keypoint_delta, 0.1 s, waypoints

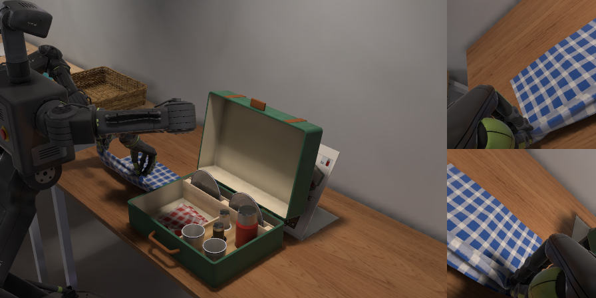R -283 935 1634, -10 99 -9, 70 13 70, 0, tips 12 38 125, 21 48 125, 4 50 125, -13 47 121, -28 49 109. L -446 933 1798, -9 99 -8, -70 -12 -71, 0, tips 14 -40 125, 22 -51 126, 4 -50 125, -13 -47 122, -27 -49 109. Base. Camera 1021, 0 46 89, 100 -1 0

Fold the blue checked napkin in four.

R511460520498500500498500500t504522492i499490496m501497499r500501501 L510460521497499495503501501t502480492i498512495m501505497r500499500l500500500 B500500500
